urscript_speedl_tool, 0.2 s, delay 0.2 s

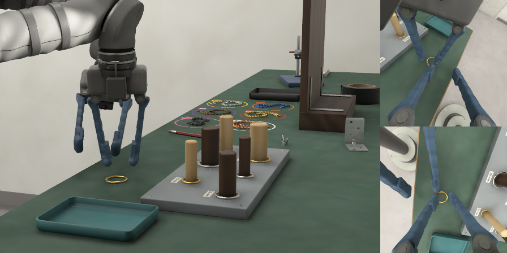R -125 290 1087, 0 100 8, 100 0 4, 29. L -172 278 1132, -4 65 -76, -99 -12 -5, 50. Camera 332, 0 21 98, 100 0 0

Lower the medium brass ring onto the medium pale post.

speedl(in_tool([-0.002, -0.011, 0.010, -0.02, -0.04, 0.00]), a=5) # right
rq_move(150) # right
speedl(in_tool([0.025, -0.008, 0.044, 0.00, 0.00, 0.00]), a=5) # left
rq_move(152) # left
